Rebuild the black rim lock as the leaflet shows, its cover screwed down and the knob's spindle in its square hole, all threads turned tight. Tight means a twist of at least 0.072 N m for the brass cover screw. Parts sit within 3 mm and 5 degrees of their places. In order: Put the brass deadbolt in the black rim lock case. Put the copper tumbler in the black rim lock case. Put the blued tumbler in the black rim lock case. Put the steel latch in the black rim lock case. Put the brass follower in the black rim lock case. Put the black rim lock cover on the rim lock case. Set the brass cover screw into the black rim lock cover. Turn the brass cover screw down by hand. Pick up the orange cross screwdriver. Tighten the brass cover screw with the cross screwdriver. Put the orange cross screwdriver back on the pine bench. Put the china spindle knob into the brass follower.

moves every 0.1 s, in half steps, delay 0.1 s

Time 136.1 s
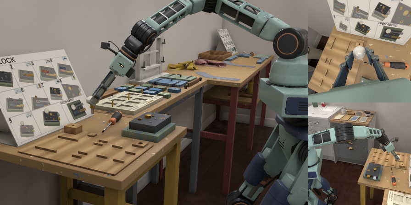C514 R458576555442582495490499599045e558482617

R603502509498500499500e553462529
R601502508e551468529
R597504509e547472523
R584504509e541478517
R570508506e533486516
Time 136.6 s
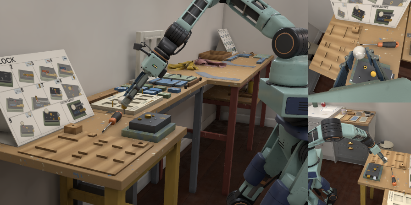C514 R485576558442581494490500599045e571474624

R554510504499502497500e521496514
R531516502
R513520500
hold
hold
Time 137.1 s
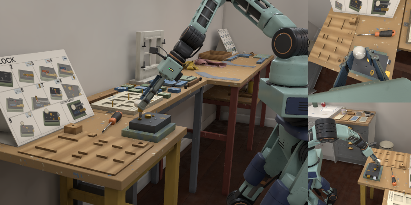C514 R494579559443582494491501600045e574474626

hold
R500500500
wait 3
R499500502502498501500
R496500505504498501500
R494504504504498499500
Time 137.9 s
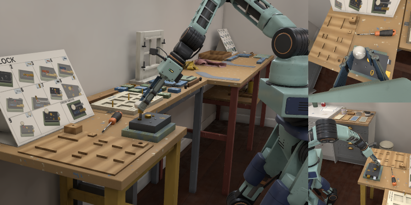C514 R494580560443582494490500600045e573474626

R497508501
R500510500
R500510500
R499510502
R499510502
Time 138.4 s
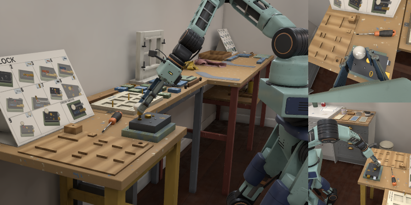C514 R493582560443582495489498599045e572476626

R500510500
R500510500
R500512500
R500512500e494516506
R500508500
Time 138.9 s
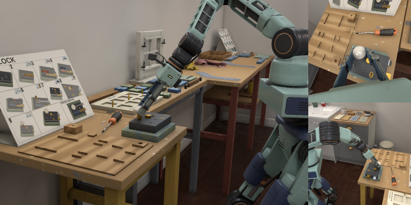C514 R493585560443582495489498599045e570478626

R500500500
hold
hold
hold
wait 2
R500500500500500500510
